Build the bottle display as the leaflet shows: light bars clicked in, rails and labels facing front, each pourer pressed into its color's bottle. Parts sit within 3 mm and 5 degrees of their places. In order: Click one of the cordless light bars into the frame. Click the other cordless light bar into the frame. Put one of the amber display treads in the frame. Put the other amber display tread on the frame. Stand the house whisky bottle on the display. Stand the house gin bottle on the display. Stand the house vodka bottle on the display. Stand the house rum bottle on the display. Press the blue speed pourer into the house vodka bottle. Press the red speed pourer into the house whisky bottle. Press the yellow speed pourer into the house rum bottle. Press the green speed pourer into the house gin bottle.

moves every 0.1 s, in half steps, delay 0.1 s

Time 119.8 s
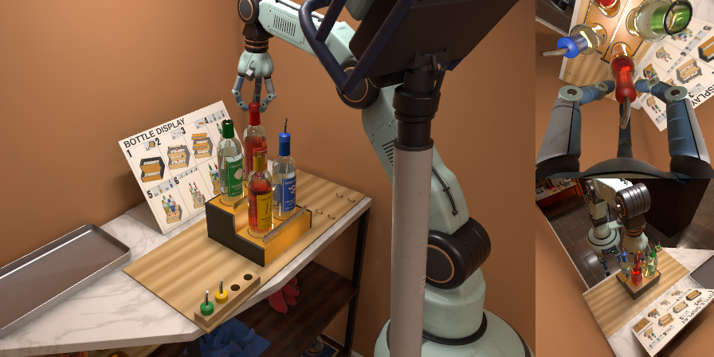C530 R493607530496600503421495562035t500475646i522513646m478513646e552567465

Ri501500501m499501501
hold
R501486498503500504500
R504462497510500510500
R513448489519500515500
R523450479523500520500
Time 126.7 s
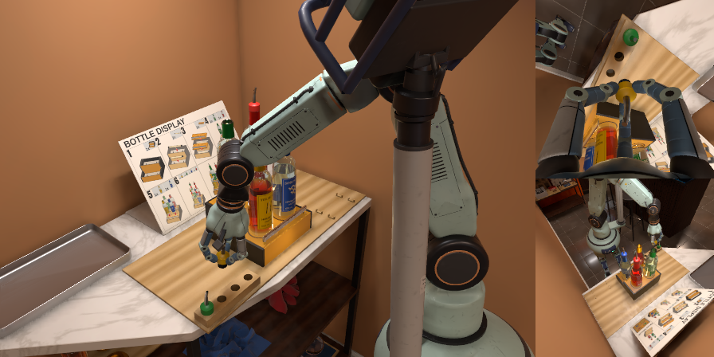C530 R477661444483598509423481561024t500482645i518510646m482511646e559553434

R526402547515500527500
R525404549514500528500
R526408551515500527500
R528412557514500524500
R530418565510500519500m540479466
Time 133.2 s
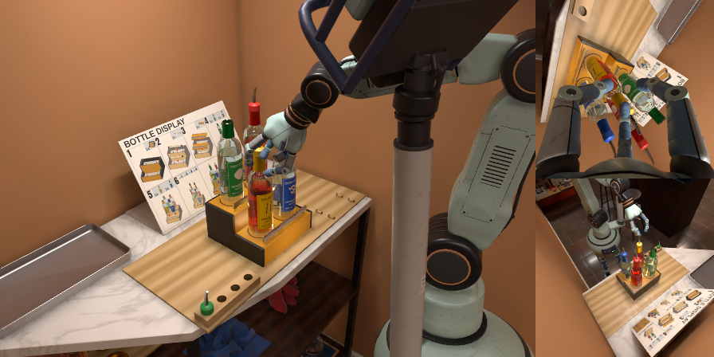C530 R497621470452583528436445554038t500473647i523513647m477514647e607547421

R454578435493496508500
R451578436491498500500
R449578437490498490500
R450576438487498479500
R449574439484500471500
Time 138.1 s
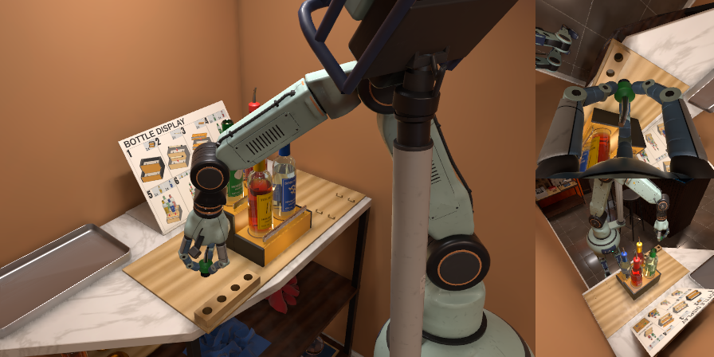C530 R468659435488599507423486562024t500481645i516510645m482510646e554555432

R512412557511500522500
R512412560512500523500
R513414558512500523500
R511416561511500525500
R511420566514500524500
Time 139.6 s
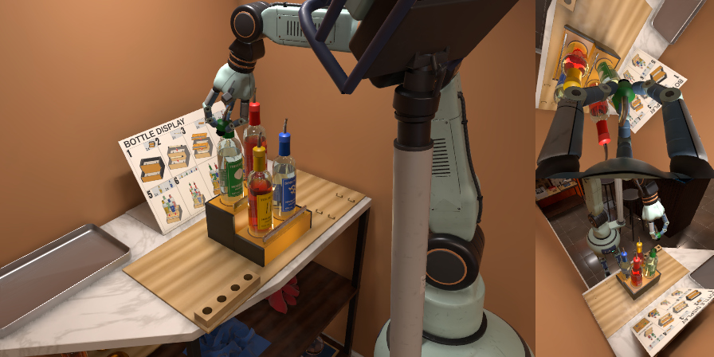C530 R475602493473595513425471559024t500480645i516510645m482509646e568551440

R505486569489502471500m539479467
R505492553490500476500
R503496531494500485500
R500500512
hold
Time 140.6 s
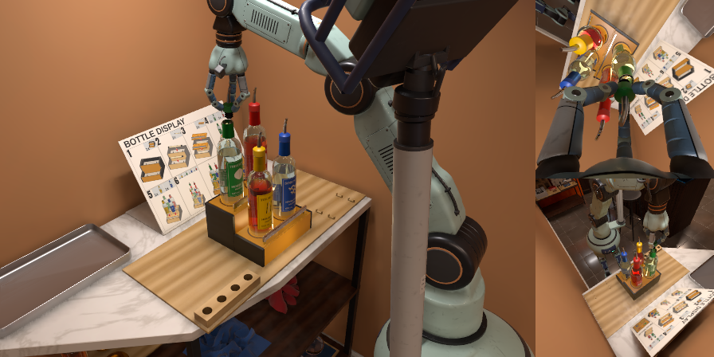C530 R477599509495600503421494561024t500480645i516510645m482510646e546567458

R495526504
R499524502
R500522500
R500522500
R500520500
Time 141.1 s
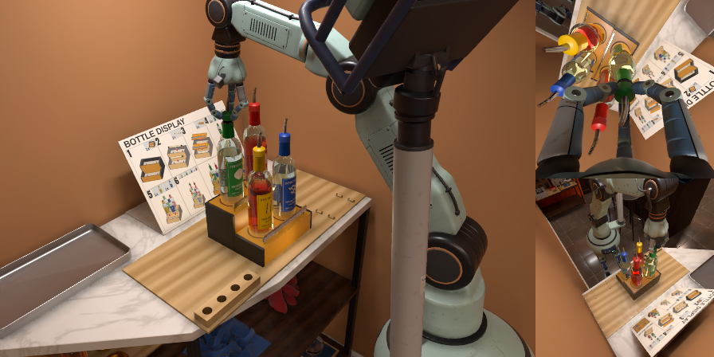C530 R476605510495600503421494561024t500480645i516510645m482510646e546566457

R500520500
R499528502
R498528503i463478469m538479469
R498528503
hold
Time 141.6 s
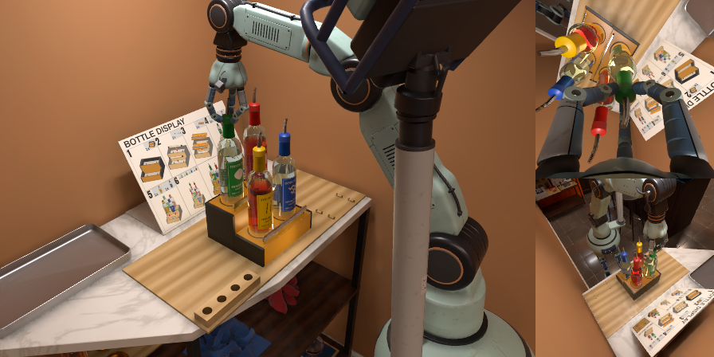C530 R476607510494600504421493561023t500482644i516511645m482511645e548565456

hold
R498520503
R498512503
R499506502
R499500502
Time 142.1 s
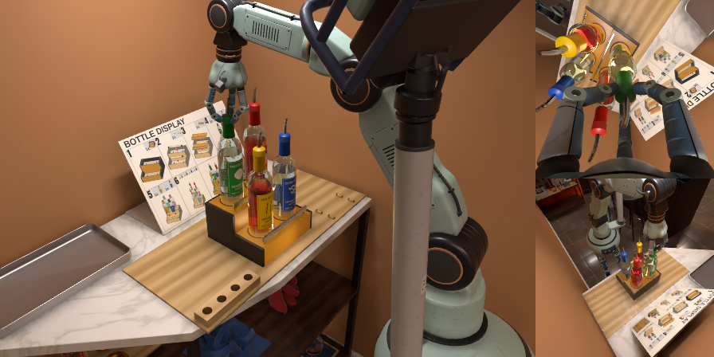C530 R476607510495600504421493561024t500482644i516512645m482511645e548565456

R500498500
hold
hold
Rt500523487i471482478m531483478
Rt500508497i489493495m512493495
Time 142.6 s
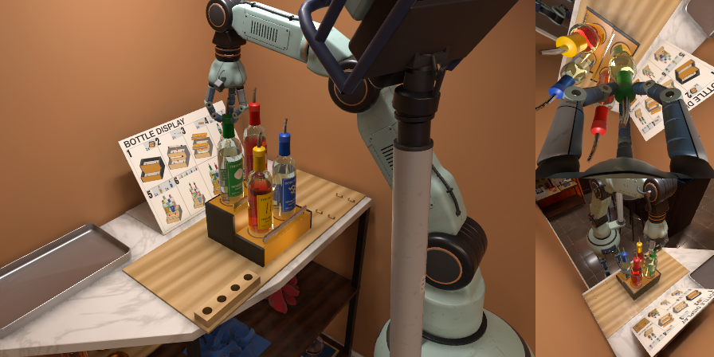C530 R476607510495600503421494561024t500481644i516511645m482510645e547565457

Rt500499500i501500500m499500500
Rt500497500i502501500m498501500
Rt500497500i503502500m498502500
hold
hold
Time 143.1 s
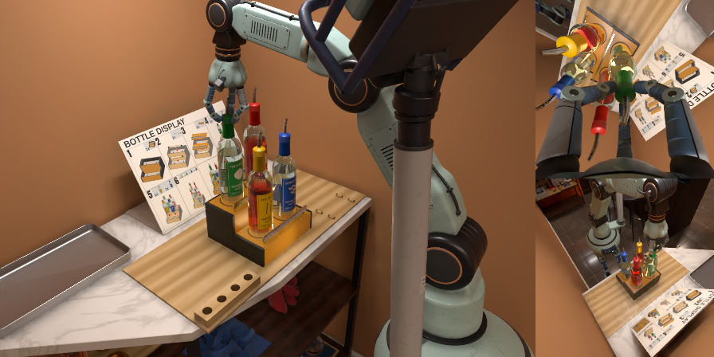C530 R476606510495600503421494561030t500478645i519513646m479512646e547565457

Rt500500499
Ri501500500m499500500
Rt500498501i503500500m498501500
Rt500497502
Rt500496502i503500500
hold
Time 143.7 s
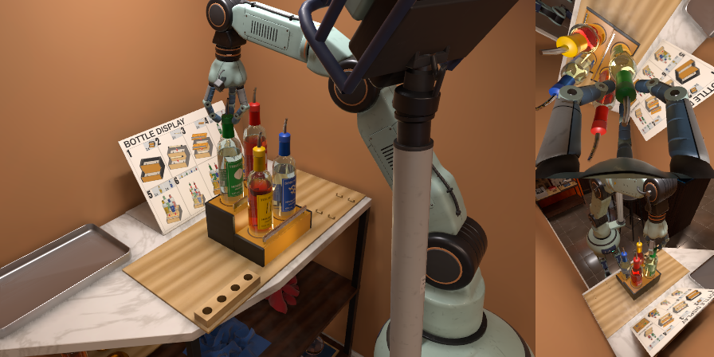C530 R476606510495600503421494561035t500475646i522514646m477513646e547565457

R500496500
R503476499506500506500t500499500
R508452493511500513500
R527438476516500520500
R549438459520500525500
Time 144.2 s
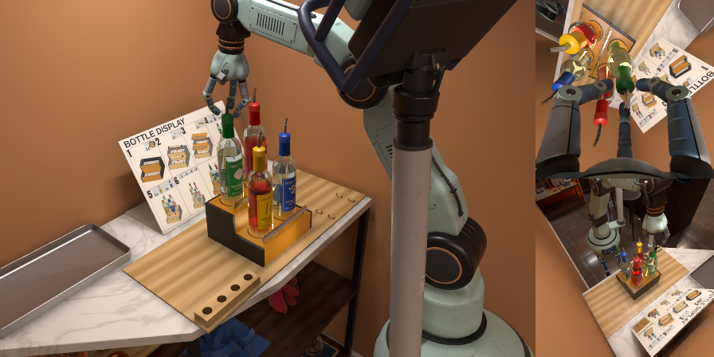C530 R477600509489599509422486561038t500473646i524514646m477513646e550563454

R568446444520500525500
R577460438518502521500
R578476434513502517500
R579490432509500512500
R582494432509500512500
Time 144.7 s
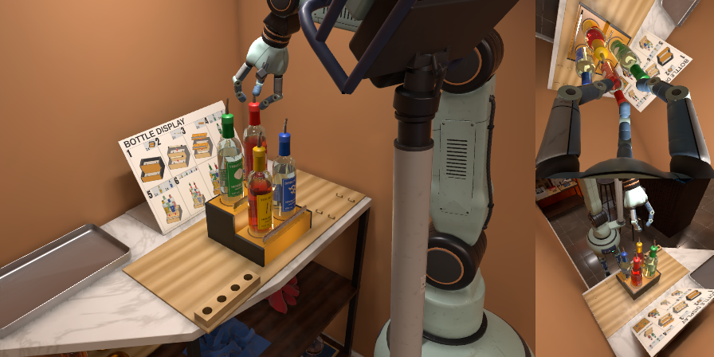C530 R496588494469592525428461557038t500473646i524514646m477513646e583547431

R582496432513502514500
R582496432515502518500
R578496436514500520500
R561496449512500516500
R542498466508500509500
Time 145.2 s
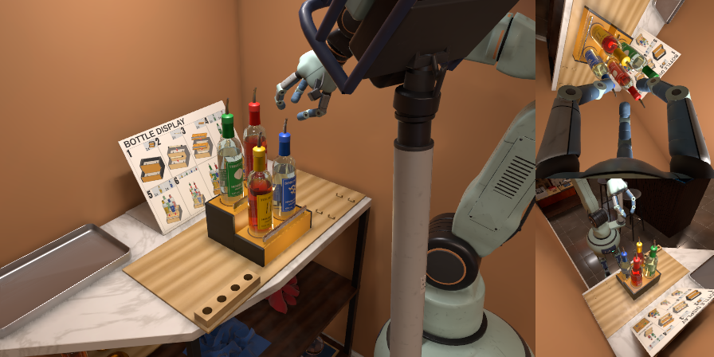C530 R517586477455581536437442551038t500473646i524514646m477513646e617550411

R519500483504500505500
R506500494
hold
hold
hold
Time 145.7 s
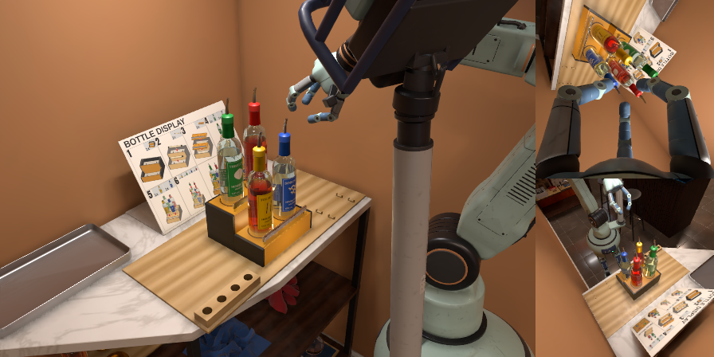C530 R521586473452579539439438549038t500473646i524514646m477513646e627554407

hold
hold
hold
hold
hold
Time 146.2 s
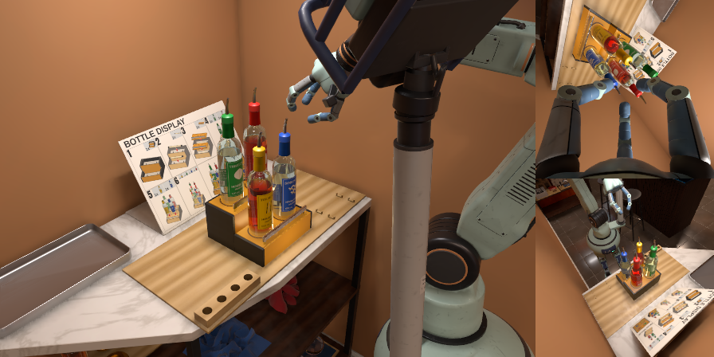C530 R521586473452579539439438549038t500473646i524514646m477513646e627554408

hold
hold
hold
hold
hold
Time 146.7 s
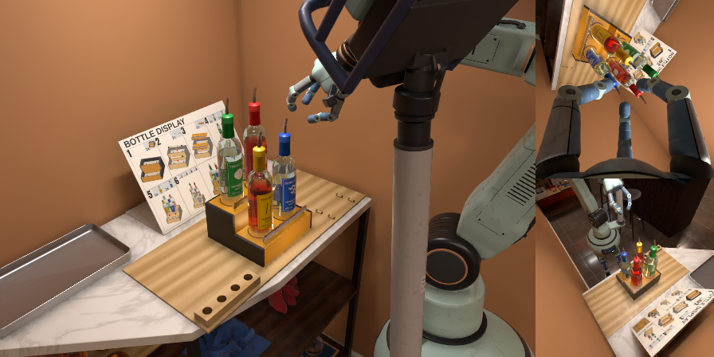C530 R521586473452579539439438549038t500473646i524514646m477513646e627554408

done
